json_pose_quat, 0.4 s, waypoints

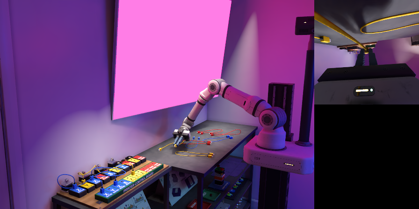R 87 -582 62, 89 6 -46, -5 100 3, 11. Base. Camera 1684 295 654, -83 -53 -18, -54 84 0
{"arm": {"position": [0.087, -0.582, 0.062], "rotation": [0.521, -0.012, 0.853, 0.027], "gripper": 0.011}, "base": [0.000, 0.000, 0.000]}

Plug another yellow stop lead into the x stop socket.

{"arm": {"position": [0.079, -0.537, 0.115], "rotation": [0.489, 0.108, 0.865, 0.024], "gripper": 0.000}}
